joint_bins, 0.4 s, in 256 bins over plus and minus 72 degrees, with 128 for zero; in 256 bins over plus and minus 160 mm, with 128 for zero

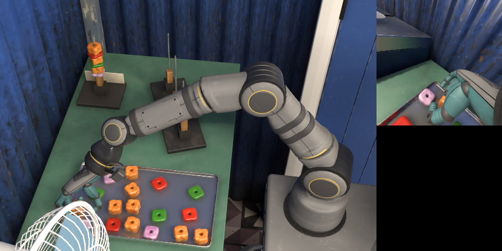R joints 10 32 17 88 36 32 -31, 589 138 808, -11 39 -91, 96 27 0, 25, tips 14 14 91, 13 65 92, 6 36 62. Torso joints 369. Base. Camera 260 753 1814, 10 -67 -74, -99 -14 0

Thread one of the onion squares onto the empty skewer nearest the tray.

126 129 130 132 129 121 127 78 128 128 128 128 128 128 128 128 128 128 128 128 128
